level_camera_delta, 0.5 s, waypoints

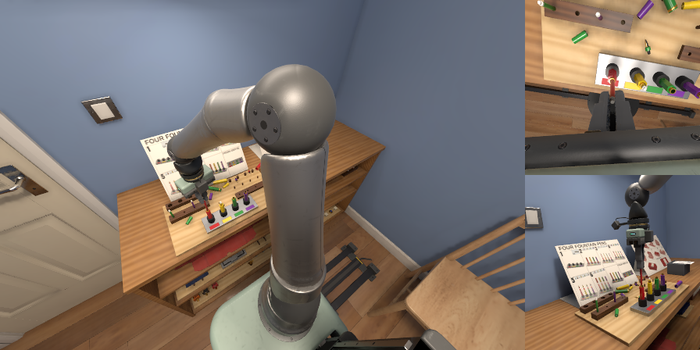R -214 511 380, 0 100 0, 68 0 74, 7. Base. Camera 689, 0 71 70, 100 0 0

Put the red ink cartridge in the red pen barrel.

R500548499500500500501 B500500500
